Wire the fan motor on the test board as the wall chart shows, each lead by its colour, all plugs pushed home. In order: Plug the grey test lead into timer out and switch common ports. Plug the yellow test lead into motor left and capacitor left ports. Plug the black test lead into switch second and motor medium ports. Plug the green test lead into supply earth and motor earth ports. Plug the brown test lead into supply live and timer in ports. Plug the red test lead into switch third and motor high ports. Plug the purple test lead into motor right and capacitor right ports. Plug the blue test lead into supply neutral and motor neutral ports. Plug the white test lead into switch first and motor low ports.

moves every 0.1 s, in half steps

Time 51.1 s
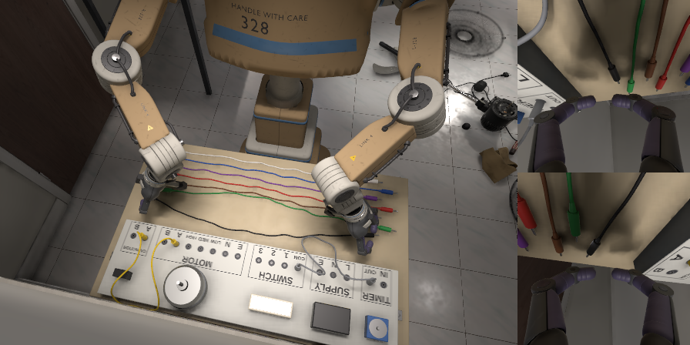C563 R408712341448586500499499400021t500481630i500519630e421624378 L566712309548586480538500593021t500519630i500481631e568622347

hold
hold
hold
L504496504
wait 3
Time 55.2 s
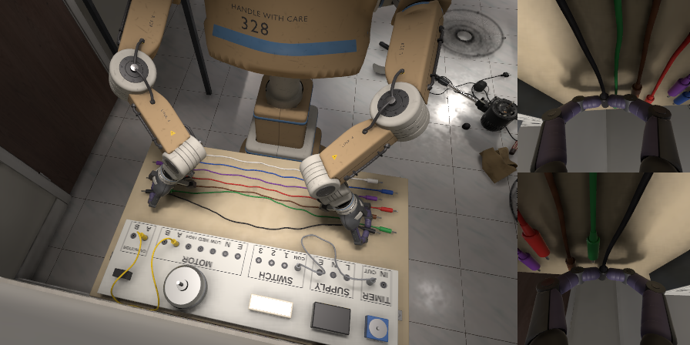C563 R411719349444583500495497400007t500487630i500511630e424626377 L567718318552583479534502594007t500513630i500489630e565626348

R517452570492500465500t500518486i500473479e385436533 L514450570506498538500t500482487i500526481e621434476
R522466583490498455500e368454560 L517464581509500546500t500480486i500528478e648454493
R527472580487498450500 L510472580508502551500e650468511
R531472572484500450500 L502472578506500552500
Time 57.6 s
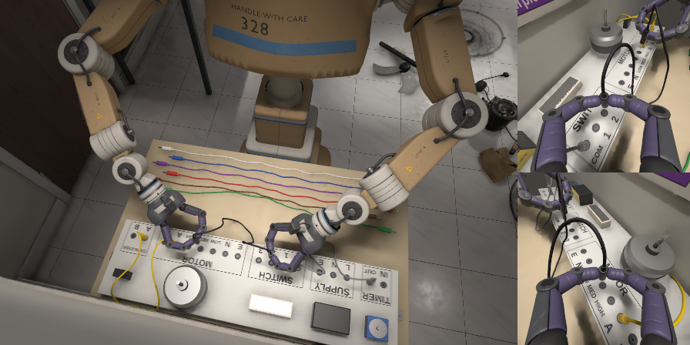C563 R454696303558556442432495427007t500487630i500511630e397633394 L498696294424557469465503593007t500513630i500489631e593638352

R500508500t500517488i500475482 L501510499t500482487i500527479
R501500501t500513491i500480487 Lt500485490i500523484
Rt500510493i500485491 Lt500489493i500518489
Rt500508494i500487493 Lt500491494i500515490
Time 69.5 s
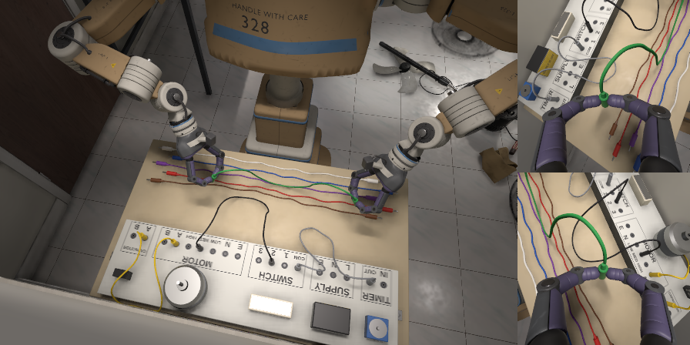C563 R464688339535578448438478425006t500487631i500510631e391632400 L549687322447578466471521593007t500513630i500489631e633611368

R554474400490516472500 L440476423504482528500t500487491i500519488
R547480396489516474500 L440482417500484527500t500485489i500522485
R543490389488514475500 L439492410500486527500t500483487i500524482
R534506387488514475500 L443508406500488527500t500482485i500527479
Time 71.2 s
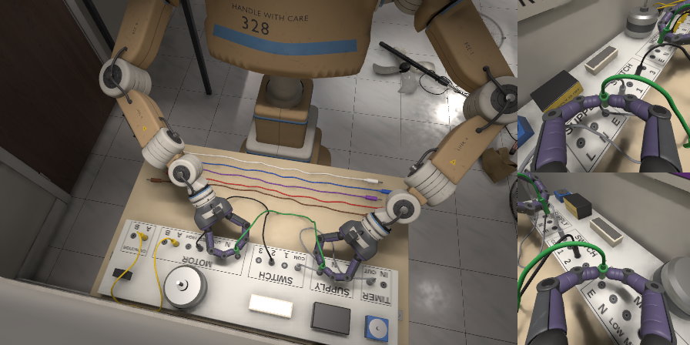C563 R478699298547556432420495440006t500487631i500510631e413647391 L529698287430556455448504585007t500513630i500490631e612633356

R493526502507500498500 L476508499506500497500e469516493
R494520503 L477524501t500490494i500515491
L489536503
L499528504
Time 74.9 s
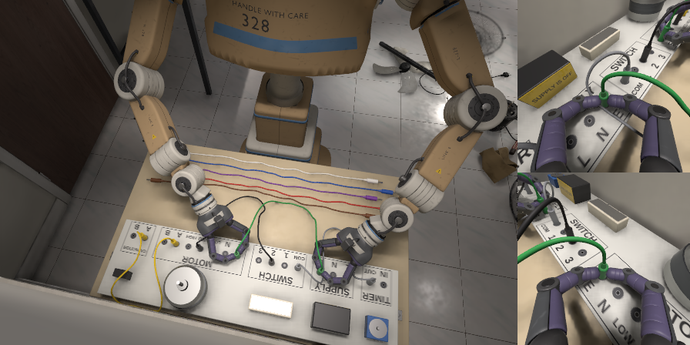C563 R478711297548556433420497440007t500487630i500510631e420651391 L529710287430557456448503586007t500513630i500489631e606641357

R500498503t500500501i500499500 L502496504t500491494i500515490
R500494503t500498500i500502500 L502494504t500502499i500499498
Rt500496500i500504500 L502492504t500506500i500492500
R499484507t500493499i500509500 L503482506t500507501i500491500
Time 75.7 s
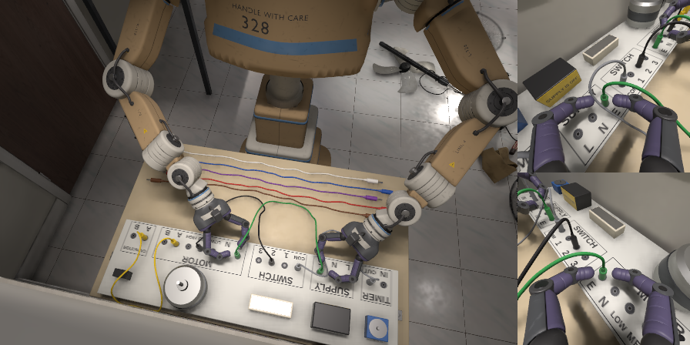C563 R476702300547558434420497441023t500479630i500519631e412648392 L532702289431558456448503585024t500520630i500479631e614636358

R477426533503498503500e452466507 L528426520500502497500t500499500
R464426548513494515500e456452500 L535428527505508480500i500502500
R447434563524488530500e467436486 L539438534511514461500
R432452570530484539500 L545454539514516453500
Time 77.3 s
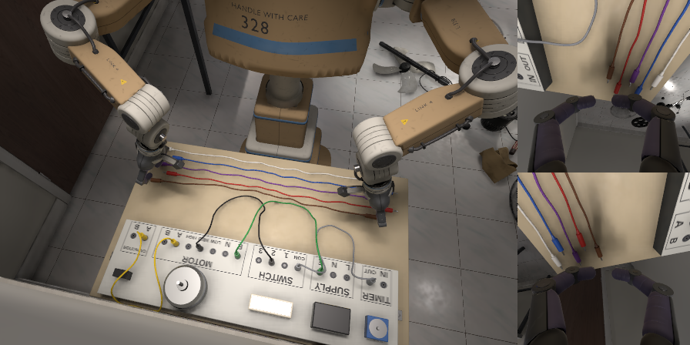C563 R417700356469595507460493409021t500481630i500519631e407606382 L569702326531595495500506600021t500519630i500481631e587606345

R467572530527488533500e586554460 L506558514508512459500
R484554518519490523500e567556475 L503540508505510472500
R493528510509494514500 L500520508502506486500
L500506506
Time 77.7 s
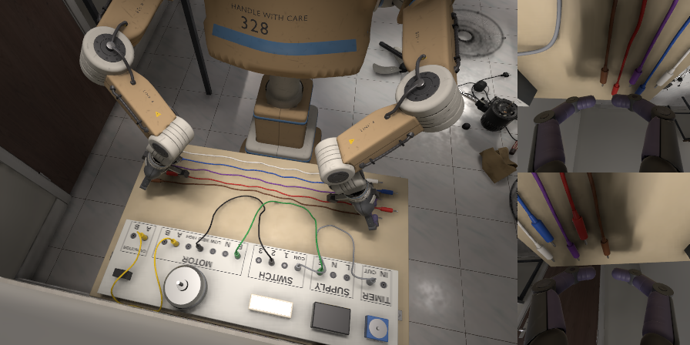C563 R411712360452586517467500406021t500481630i500519631e420615377 L570711328551586496507500600021t500519630i500481631e569615346

R503500506
R503498503
hold
hold
L500498503
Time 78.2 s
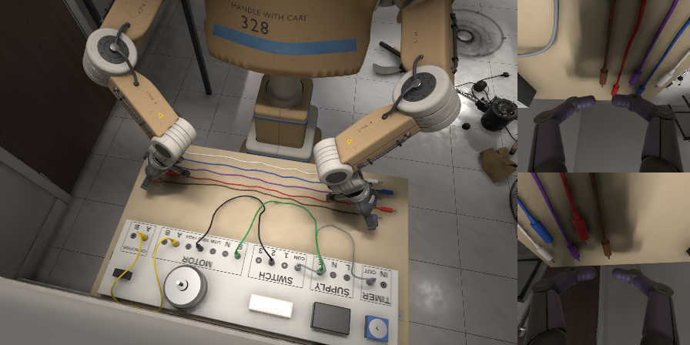C563 R411712360451586517467500406021t500481630i500519631e420616377 L570712328551586496508500600021t500519630i500481631e569615346

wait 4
L503498503
hold
L503498503
hold
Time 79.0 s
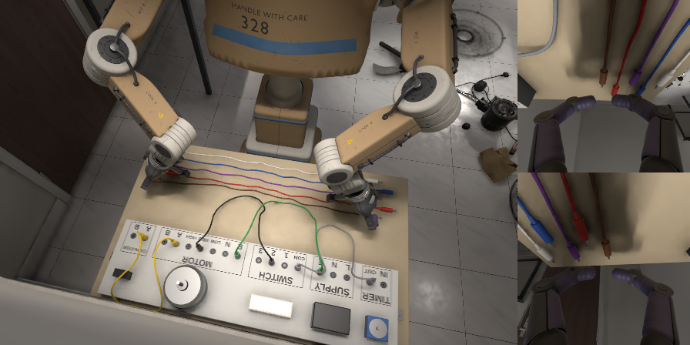C563 R411712360451586517467500406021t500481630i500519631e420616377 L571712328551586496508500600021t500519630i500481631e569615346

hold
R501510501502492504500 L500510503500500494500
R503522500503484508500 L499522504500500492500
R503526500502482510500 L499526504498500490500
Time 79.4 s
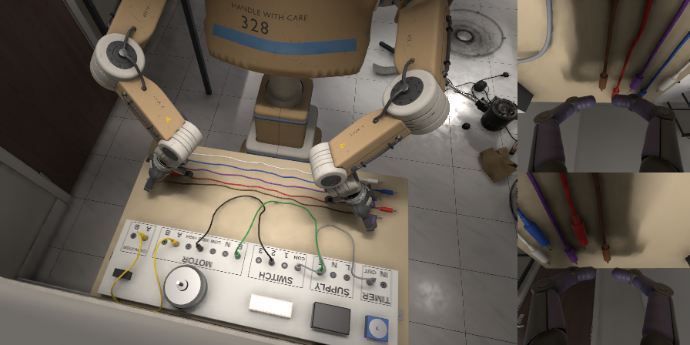C563 R411716359447584514474500403021t500481630i500519631e423618376 L570715328555584496507500600021t500519630i500481631e566619347

R503526497502482510500 L499526504498500490500
R503528500502490510500 L500528503500500489500
R501530501502496513500 L500532503498500487500
R500524503 L500526503
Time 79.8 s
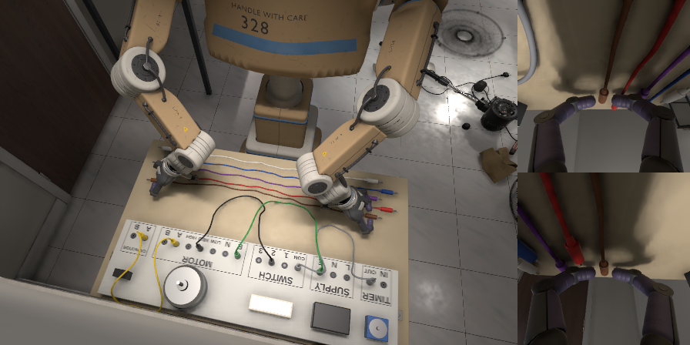C563 R411722359440579512480500402021t500481630i500519631e431626376 L570722328562579496507499600021t500519630i500481631e557628351

R500514503 L500514503
hold
L502502504
hold
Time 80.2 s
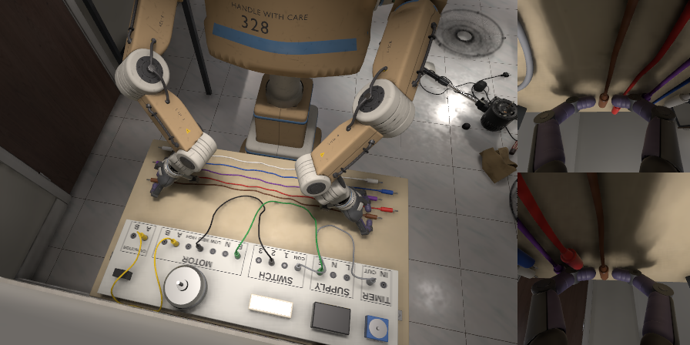C563 R411723359439579512481500402021t500481630i500519631e433628376 L570723328562579495507500600021t500519630i500481630e556630352

hold
hold
Rt500505500i500495500 L500500503t500497500i500505500
hold
Lt500496500
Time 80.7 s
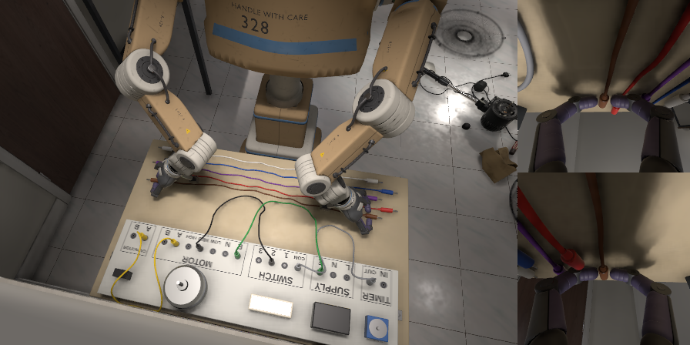C563 R411723359439579511481500402013t500485629i500515630e432628376 L570723328562579496507500600015t500517629i500485630e556630352

R502500504t500503500i500495500 Li500504501
Rt500502501 Lt500497501i500504501
Rt500502501i500496501 Lt500502501i500504501
Rt500501499i500495498 Lt500501500i500501500
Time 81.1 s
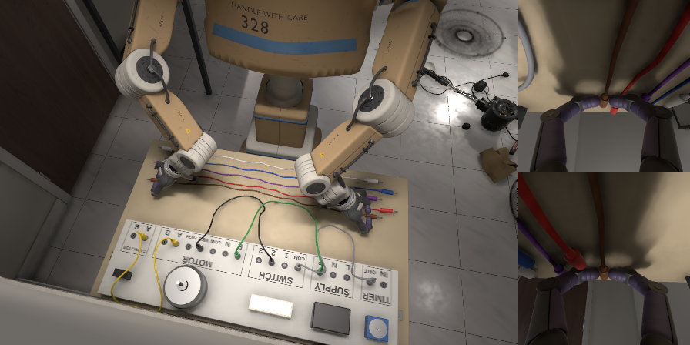C563 R411723359439579511481500402009t500487630i500513631e433628376 L570723328562579495507500600011t500516630i500488631e556630352

R502496507500500497500t500508494i500484490 L505496507500500503500t500493496i500512493
R506470520495502487500t500515489i500475481 L502470521499500513500t500485491i500521485
R512440531492502476500t500515489 L500440533499498524500t500483490i500524482
R515438533490494466500t500514492i500478485 L499436537501504537500t500482489i500526480e629438467
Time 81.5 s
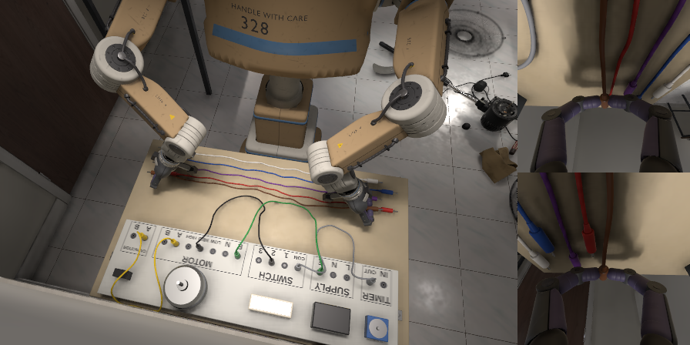C563 R413716363449586508481498402007t500487629i500512630e422620377 L570716332551586495508501600007t500513629i500489630e566621347

R512456531490486455500t500515491i500476483 L498454534503514547500t500482488i500527478e647460483
R514468526488480448500t500517489i500473480 L497466527501520552500t500482487i500529477
R515474522484478450500t500518488i500472478e370480593 L494474524499520554500
R521470519478484450500i500471477e382490606 L490470523495516555500t500482487
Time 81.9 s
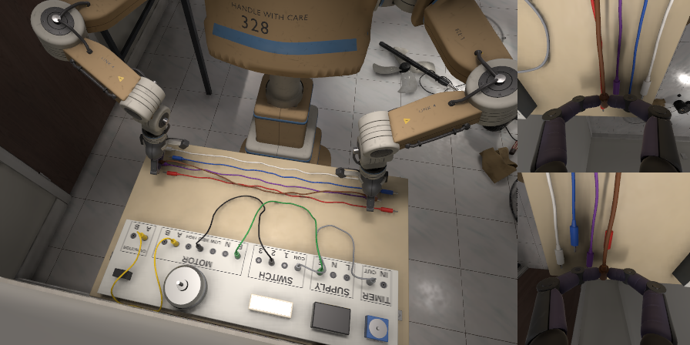C563 R417710368482598494494492400007t500488629i500512631e395610390 L568710338515598489520508598007t500513629i500489631e598614347

R527460515474492449500 L485462522489508556500
R542442498473504453500t500518487 L479444511489496553500
R557426477474516454500 L473426494489482550500
R566420458481524458500 L469420477493474546500
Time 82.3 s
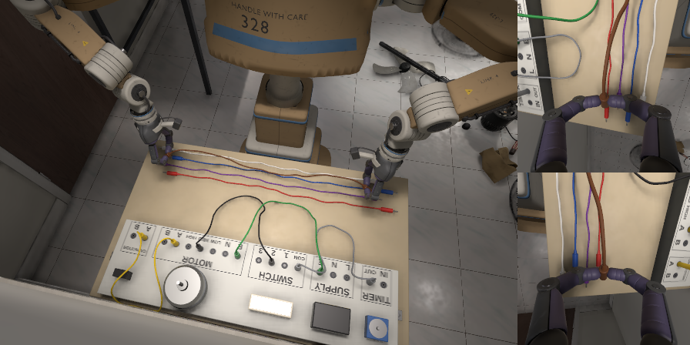C563 R428698365515596475483478404007t500488629i500511631e379608411 L562697338480596480508522597007t500513629i500489631e623611359

R567422445486526465500 L468422464497474538500
R570424434489526468500t500517488i500473479 L466424457500474533500
R574426429492526468500t500515490i500475482e523478467 L463426455501474531500t500483488i500527479
R566440441493520475500t500512493i500480487 L466440463500480527500t500486491i500522484e509488508
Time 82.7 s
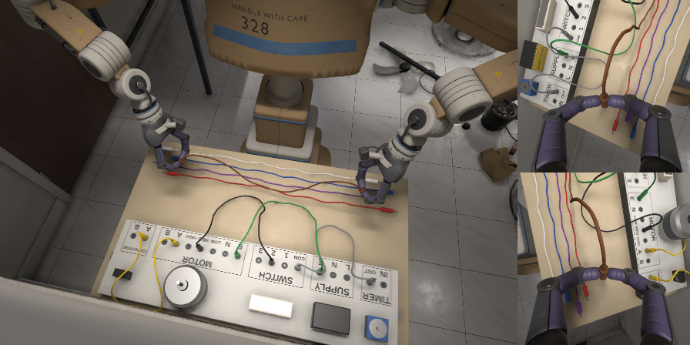C563 R444682350530588464459478411007t500488629i500511631e381604408 L554682328462589474484522596007t500513630i500489631e630607364

R555454455494514480500t500511494i500482488e517502472 L471456473499486521500t500490494i500517489e501490501
R550464464492510482500t500510494i500483489e511554480 L474464478499488518500t500492495i500515491e501508499
R547472467494510483500t500509495i500484490e513602480 L472470483499490518500e501546501
R547472464494510483500t500510494i500483489e530624473 L470470483498490517500t500491495e493578499
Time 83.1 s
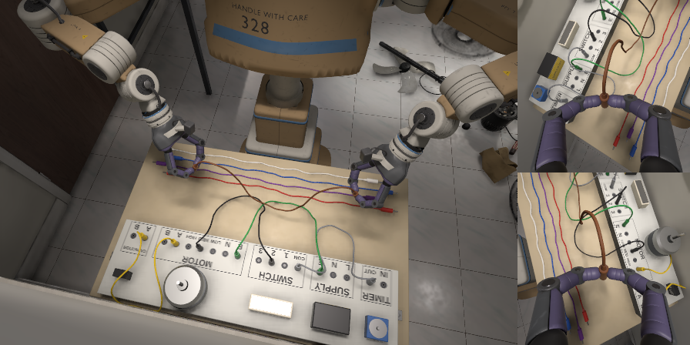C563 R455675342538583458450481416007t500488630i500511631e384613403 L547674323452582470473519594007t500513630i500489631e630610365

R552470461494512483500t500512492i500480486e551626468 L468472481499490518500e483596495
R558470461492512482500t500514491i500477483e568614465 L467472480499488518500t500490494i500517489e470600494
R571470456492514479500t500516489i500474480e585600461 L461468477498486523500t500487492i500520486e449610493
R587468447491516475500t500518487i500472477e595580460 L450464478500484527500t500485490i500523483e426618494
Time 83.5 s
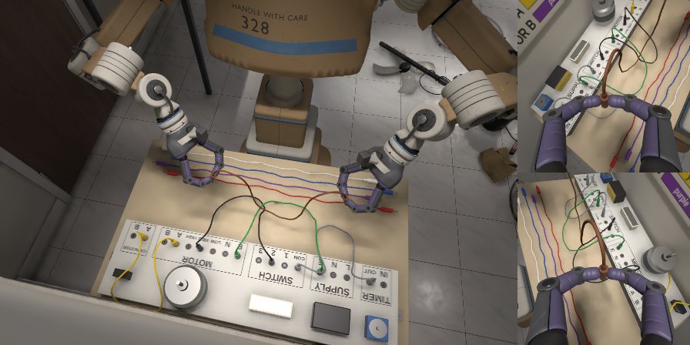C563 R469669332546574451439486422007t500488630i500511631e398637395 L539668318443574465462514591007t500513630i500489631e624631364

R601466444492518471500i500471476e592554463 L440468477501482531500t500484489i500525480e419604496
R604468444490518472500e582534470 L437470477500482530500t500482487i500527477e426576500
R608470445490516472500e580530476 L434470480498484528500i500528476e428560501
R608472448490514472500 L433470484501484528500e438546502
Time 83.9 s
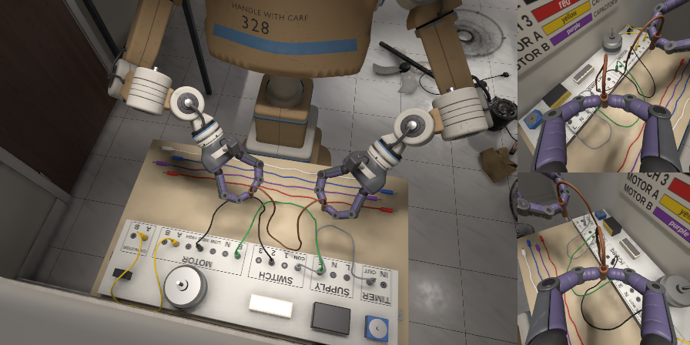C563 R493663319554562443429498430007t500488630i500511631e417646388 L525662312433561458449502586007t500513630i500489631e608649363

R583476460492512479500 L447476489501488523500e462526503
R539484482 L473486497
R507492498494502497500
R500494503t500517488i500473478 Lt500484489i500525481
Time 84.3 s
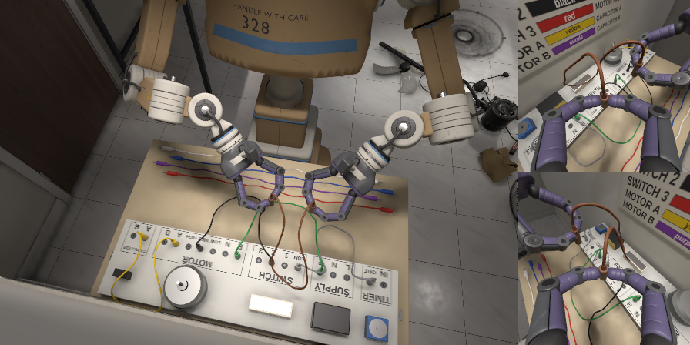C563 R501661315556557439426501433007t500488630i500511631e425649387 L520660311430556456446498584007t500513630i500489631e603653364

Rt500514491i500477483 Lt500488492i500520486
R500494503499500499500t500510494i500482488 Lt500491495i500515491
Rt500509495i500485490
hold
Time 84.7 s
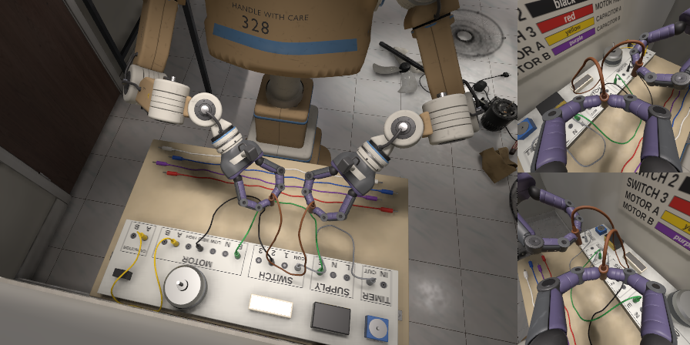C563 R501661315556556439426501433007t500488630i500511631e425649387 L520660311430556456446499584007t500513630i500489631e603653364

R497494503 L496496504
hold
L497496503
hold
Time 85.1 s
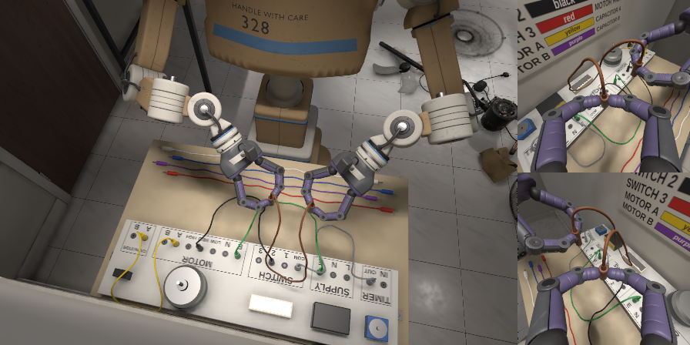C563 R501661315556556439426501433007t500488630i500511631e424649387 L520660311430556456446499584007t500513630i500489631e603653364

hold
hold
hold
hold
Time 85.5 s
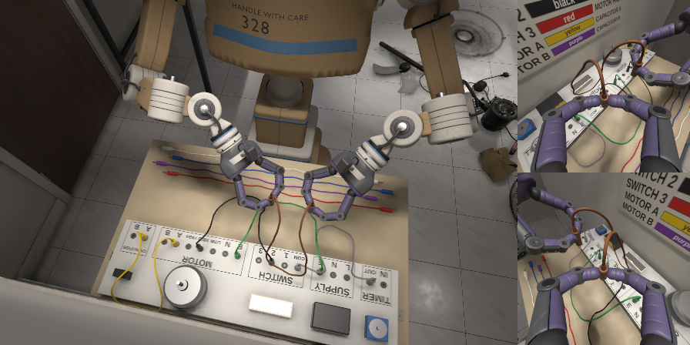C563 R501661315556556439426501433007t500488630i500511631e424649387 L520660311430556456446499584007t500513630i500489631e603653364

B500502500
B500510500
B499522500
B499535501
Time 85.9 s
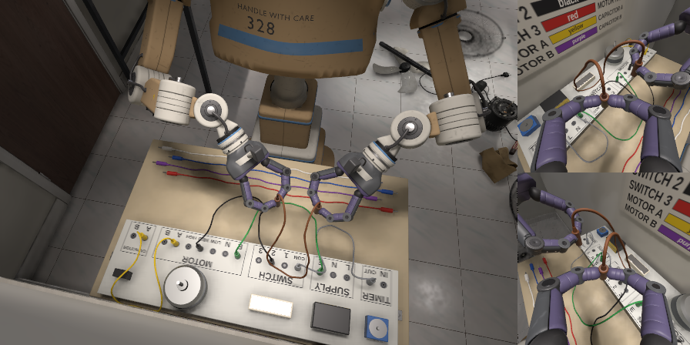C563 R506661314556555439426501433007t500488630i500511631e429649387 L525660310430557456446499584007t500513630i500489631e608653363

B499546501
B499554501
B498558501
B498560501
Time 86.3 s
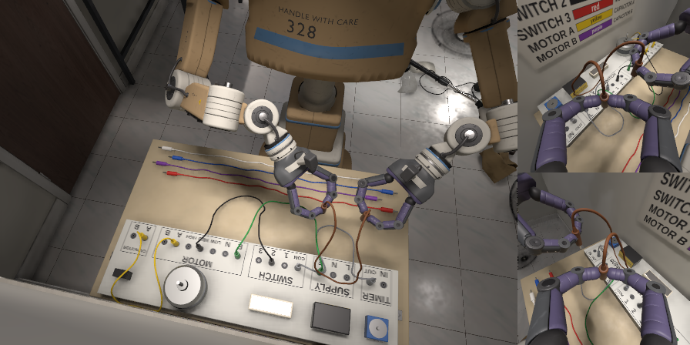C563 R531661310556556439426501433007t500488630i500511631e452649382 L551660305430556455445498584007t500513630i500489631e630653359

B499555501
B499549501
B499540501
B499527501
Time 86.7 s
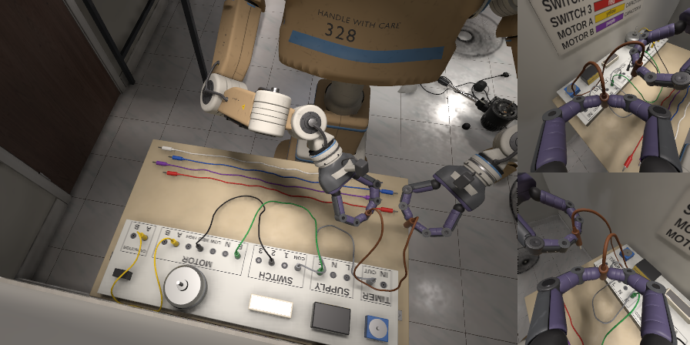C563 R551661306556556439426500433007t500488630i500511631e472649379 L570660302430556455445498584007t500513630i500489631e651653356

B499513500
hold
hold
hold
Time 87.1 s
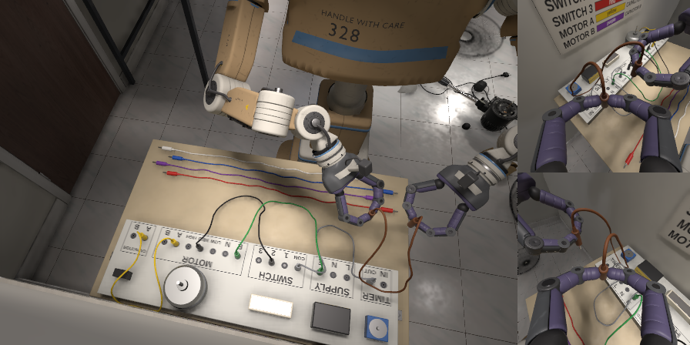C563 R551661306556556439426501433007t500488630i500511631e475649378 L571660302431556455445499584007t500513630i500489631e654653355

hold
hold
hold
hold
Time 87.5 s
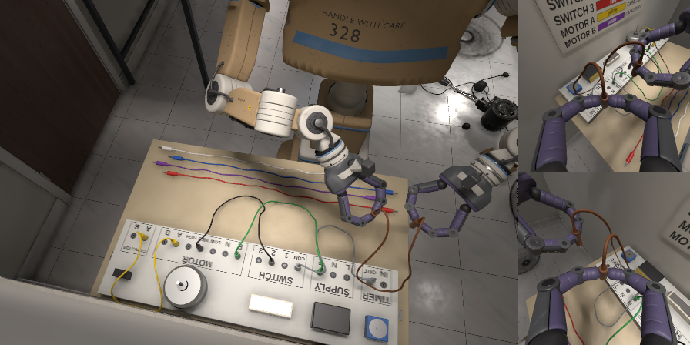C563 R552661306556556439426501433007t500488630i500511631e476649378 L572660302430556455445499584007t500513630i500489631e654653355

hold
hold
R490466469 L490466469e495462470
R483438436 L482438434e494420445
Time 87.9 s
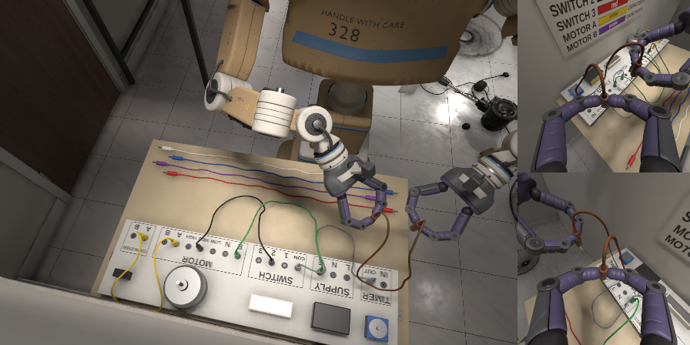C563 R551656301556555439426500433007t500488630i500511631e476647376 L570656297430556455445499584007t500513630i500489631e654650353

R478434414i500483488 L478434414t500490494i500516489e488406442
R477448413t500512493i500480486 L481448412500500500500t500488493i500519487e474424454
R475468409t500513492i500478484 L481468406t500486491i500522484e455444463
R478492406t500515490i500475481 L479492405t500485489i500524481e441460473
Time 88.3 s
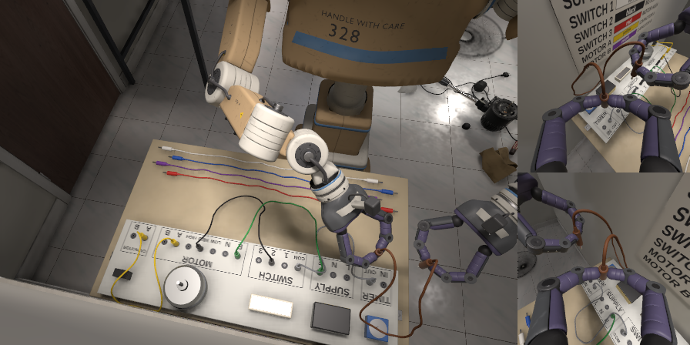C563 R547648281557556440427501432007t500488630i500511631e480630368 L566647276430556456446498584007t500513630i500489631e649633343

R481522420t500517489i500473478 L481522420t500483488i500526479
R484546441t500519487i500471475 L486544441t500481486i500528476
R486554459 L490552458
R492552479 L493554478
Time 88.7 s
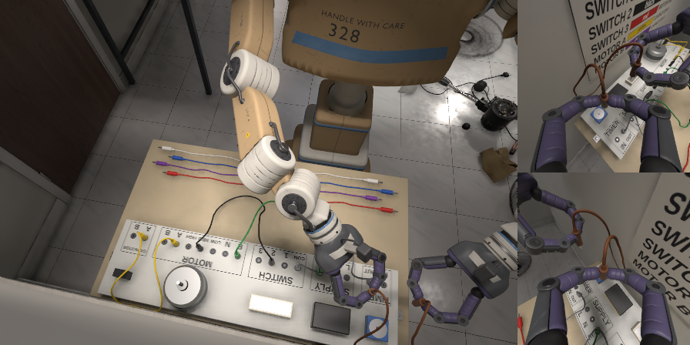C563 R544658268557556440427501432006t500488630i500511631e490620365 L563657264430556456446498584007t500513630i500489631e640630340

R498552496 L498552493
R497550500e550486500 L499548499t500483487i500527478
R496554507t500517488i500472477e523512502 L499554504t500486490i500523483
R498574526t500518487i500471476e473558508 L501572520t500489493i500518488
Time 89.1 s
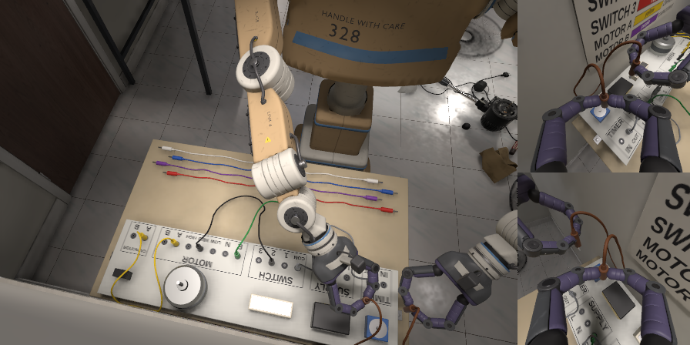C563 R544670266556556439426500432006t500488630i500511631e498618364 L563669263430556456446498584007t500513630i500489631e638635341

R503590544i500472477e447594519 L504588537t500492495i500515491
R503590555t500516489i500474479e447602533 L509592552
R508584565t500512492i500479484e456594538 L512586560
R511574565t500509495i500484489e470576538 L512576560
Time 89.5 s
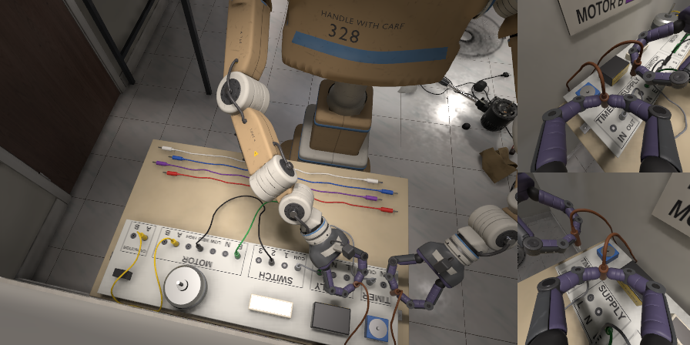C563 R546690278556556439426500433007t500488630i500511631e486640371 L565689274430556456445499584007t500513630i500489631e644650350

R512562555t500508495e484556532 L512562552
R507540537e495532520 L507540534
R502522521e500516508 L504522520
R500506508 L500506508
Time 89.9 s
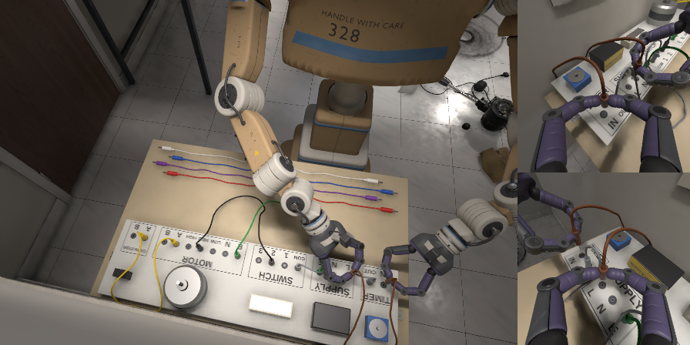C563 R547698284556556439426501433007t500487630i500511631e482649376 L567698280430556456445499584007t500513630i500489631e648656356

hold
hold
L499496504
R499496504
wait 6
R497512506 L501510501500500497500
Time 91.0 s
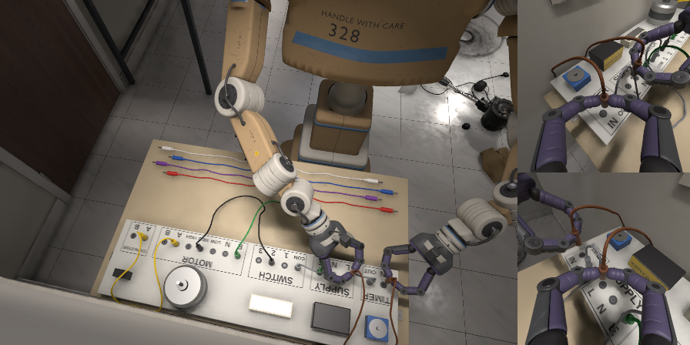C563 R547698284556556439426501433007t500487630i500511631e482649376 L567698280430556456445498584007t500513630i500489631e648657356

R496528504 L506524500500500494500
R497530503 L504528501
R500520503 L500522503
R499516504501502501500t500510494i500485491 L500516503499500499500
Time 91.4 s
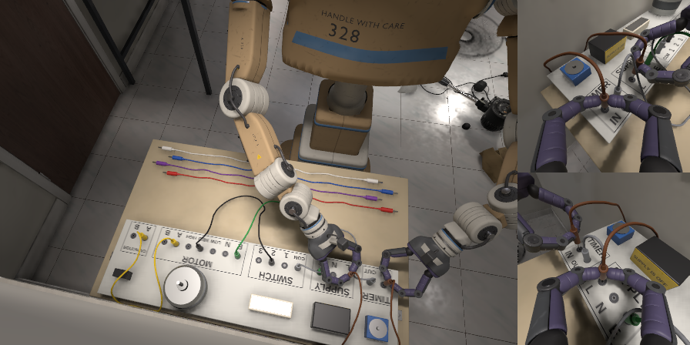C563 R547704284556556439426501433007t500487630i500511631e485650376 L568704279432558456445500584007t500513630i500489631e647658357

R497510506 L500508503
R500508506 L499508504
R499508504 L497506503
Rt500512493i500482489 L499502501
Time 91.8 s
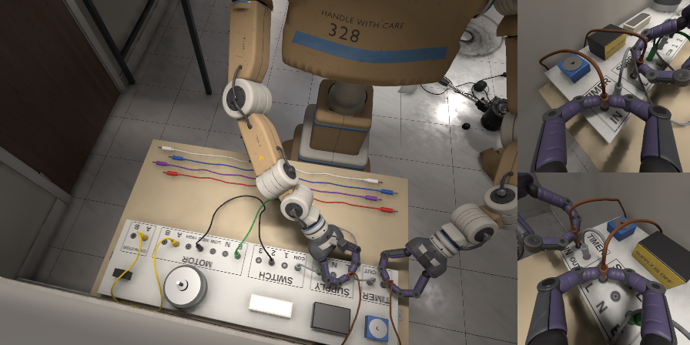C563 R547707284555556439426500433007t500488630i500511631e487650376 L568706279432558455446500584007t500513630i500489631e646658357

Rt500514491i500479486
Rt500515490i500476483 Lt500490494i500516489
Rt500517488i500474480 Lt500488493i500519487
Rt500520485i500471476 Lt500486490i500523483
R499506504501500501500 L500504503t500484489i500525480
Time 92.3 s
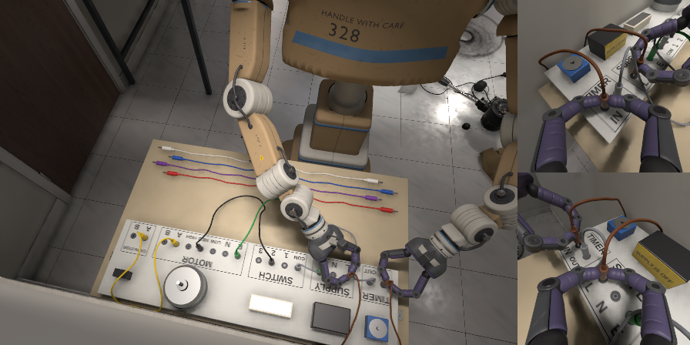C563 R547707284555557439426500433007t500488630i500511631e487650376 L568706279432558455446500584007t500513630i500489631e646658357

R497512506503500503500 L502510504t500482487i500527477
R495516506506500505500 L502516504i500529476
R495518506509500505500 L502518504
R495520506 L503518506
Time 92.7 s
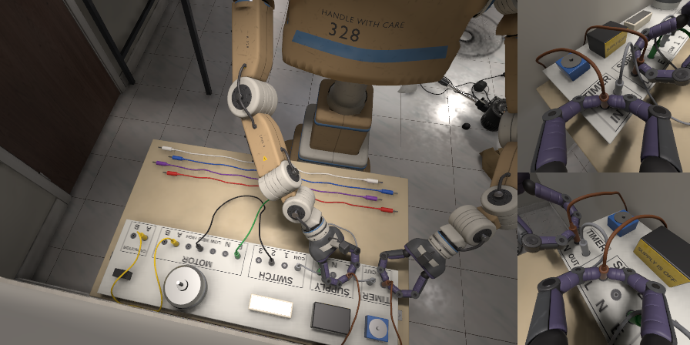C563 R547709284553561441426500433007t500488630i500511631e490648375 L568708280431557455446501584007t500513629i500489631e645659357

R495524509503500503500 L503522506
R493528507 L503526506
R493526507 L502526504
L503522506
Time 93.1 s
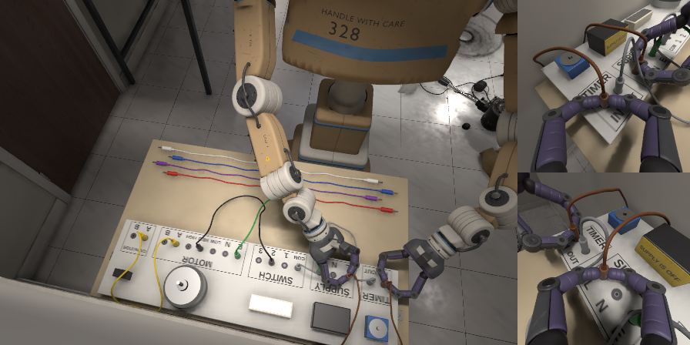C563 R547710284553561441426499433007t500488630i500512631e493647374 L568710280431557455446501584007t500513629i500489631e644659357

R493522507
hold
hold
R495508506t500519486i500471477 L500508506t500486491i500523484
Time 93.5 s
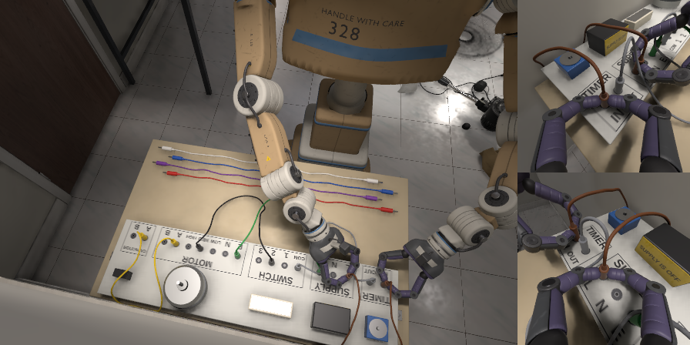C563 R547710284553561441426499433007t500488630i500512631e493647374 L568710280431557455445501584007t500513629i500489631e644659357

R496496504t500514490i500478484 L499496504t500495497i500509495
R496494504t500502497i500493495 L499494504t500501500i500499500
R495492506t500494500i500506499 L500492506t500503500i500497500
R493484507t500493501i500508500 L502482507t500505500i500495500
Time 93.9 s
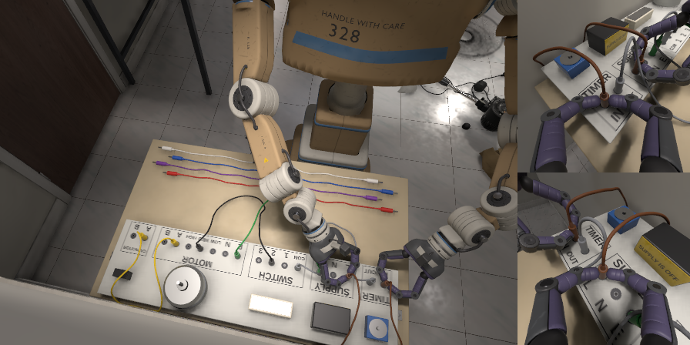C563 R547710284552562442426500433010t500485629i500512629e491648375 L568709280432558456445500584011t500515630i500488631e645659358

R493470510t500493501i500510501 L503470508t500507501i500492500
R491456516t500497500i500508501 L508458512t500504500i500494500e521486495
R485444519 L515446514t500501500
R480432525t500501500i500503500e446490505 L522432518i500499500
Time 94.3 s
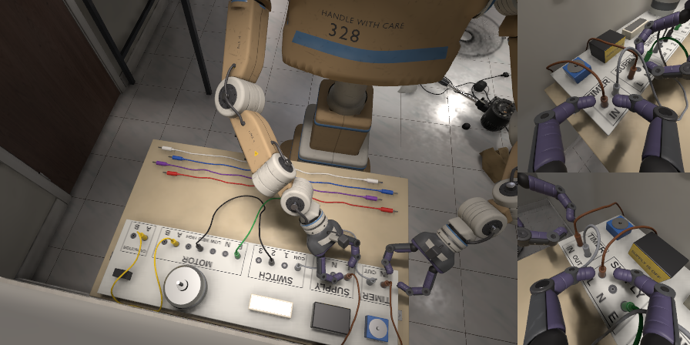C563 R545700286552562442426500433024t500480630i500521631e483649376 L571699282432558455445501584022t500520630i500481631e650657358

R473428532501498501500e442484504 L529428522501502496500
R457438550513494515500t500502500e447466495 L544438529505510480500
R443458562521490528500t500504498i500494498e460450485 L552458535509516464500
R455474543515492522500t500499500i500497500e478460485 L539476523506510473500
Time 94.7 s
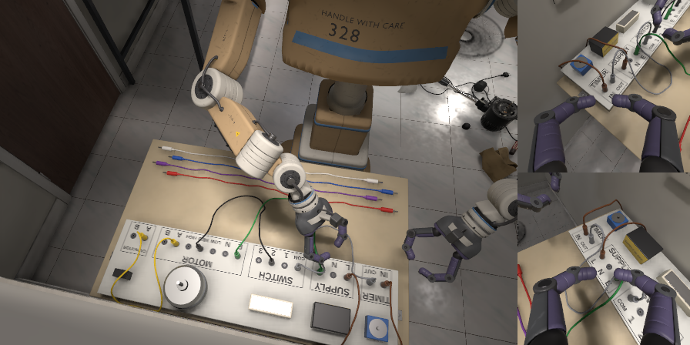C563 R535689297546573449428496430020t500483629i500520630e470643376 L580688288440570461451506587021t500519630i500481631e658650355

R481490518507496510500t500502499i500494498 L515490511502504489500
Rt500498501i500501501
Ri500500501
R500498503
